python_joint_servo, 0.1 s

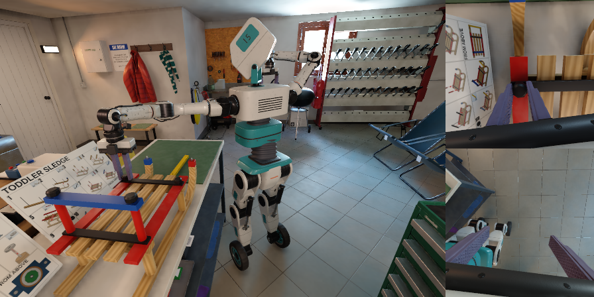R joints -3 131 33 111 -41 97 -143, 321 -300 366, 0 0 -100, 0 -100 0, 128. L joints 111 81 60 50 -86 -99 -161, -104 787 172, 0 0 -100, -50 -87 0, 29. Torso joints 390. Base. Camera -947 746 602, 82 -41 -40, -46 -89 -4
right.servo_j([-0.046, 2.286, 0.575, 1.930, -0.724, 1.688, -2.494])
right.gripper.move(0.128)
left.servo_j([1.934, 1.413, 1.053, 0.870, -1.507, -1.728, -2.811])
left.gripper.move(0.029)
torso.move(0.390)
base.move(0.000, 0.000, 0.000)

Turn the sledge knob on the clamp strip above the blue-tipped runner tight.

right.servo_j([-0.045, 2.284, 0.575, 1.931, -0.724, 1.689, -2.494])
left.servo_j([1.934, 1.412, 1.055, 0.875, -1.509, -1.727, -2.807])
left.gripper.move(0.039)
